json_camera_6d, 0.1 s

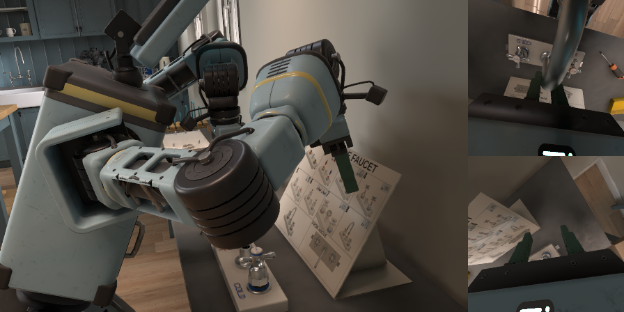R 202 38 730, 36 89 27, -15 34 -93, 56. L -10 42 921, 8 95 30, -23 -27 93, 19. Base. Camera 570, -7 -95 -29
{"right": {"position": [0.202, 0.038, 0.730], "rotation": [0.919, -0.294, -0.262, -0.154, 0.343, -0.927], "gripper": 0.056}, "left": {"position": [-0.010, 0.042, 0.921], "rotation": [-0.971, 0.141, -0.195, -0.228, -0.273, 0.935], "gripper": 0.019}, "base": [0.000, 0.000, 0.000]}

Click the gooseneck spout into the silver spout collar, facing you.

{"right": {"position": [0.202, 0.038, 0.730], "rotation": [0.919, -0.294, -0.262, -0.155, 0.343, -0.926], "gripper": 0.056}, "left": {"position": [-0.003, 0.043, 0.926], "rotation": [-0.969, 0.132, -0.207, -0.236, -0.274, 0.932], "gripper": 0.000}, "base": [0.000, 0.000, 0.000]}
